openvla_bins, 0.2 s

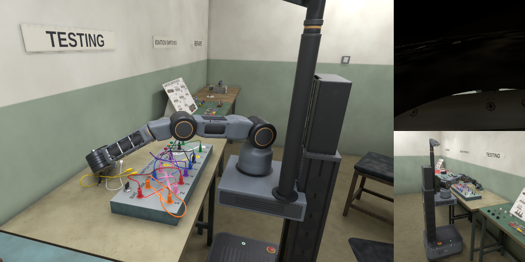R -398 145 1078, -17 17 97, -98 3 -17, 29. Base. Camera 532, 2 -94 -34

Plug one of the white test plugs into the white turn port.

128 128 128 128 128 128 0 128 128 128
